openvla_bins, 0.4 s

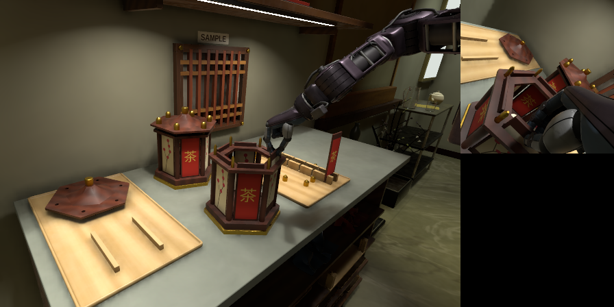R 112 -7 665, -7 91 42, -89 -25 38, 0, tips 13 32 105, 20 46 105, 5 45 105, -9 36 47, -18 35 43. Base. Camera 446, 6 -93 -37

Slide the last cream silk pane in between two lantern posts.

128 131 129 127 127 130 0 128 128 128 128 128 128 128 128 128 128 128 128 128 128 128 128 128 128
